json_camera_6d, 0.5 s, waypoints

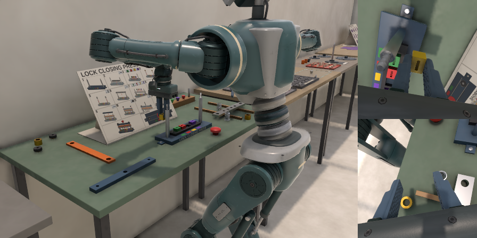R 272 -109 1481, -16 92 -36, -97 -8 22, 48. L -61 -21 1289, 0 94 33, -81 -19 55, 19. Base. Camera 502, 0 -94 -33
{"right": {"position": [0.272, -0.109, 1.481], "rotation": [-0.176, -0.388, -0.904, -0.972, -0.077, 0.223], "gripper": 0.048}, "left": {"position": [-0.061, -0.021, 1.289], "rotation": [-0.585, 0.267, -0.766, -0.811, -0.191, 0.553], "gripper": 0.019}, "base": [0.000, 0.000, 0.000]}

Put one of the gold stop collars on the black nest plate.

{"right": {"position": [0.321, -0.060, 1.507], "rotation": [-0.121, -0.435, -0.892, -0.986, -0.052, 0.159], "gripper": 0.048}, "left": {"position": [0.030, -0.012, 1.349], "rotation": [-0.630, 0.256, -0.733, -0.777, -0.203, 0.596], "gripper": 0.000}, "base": [0.000, 0.000, 0.000]}
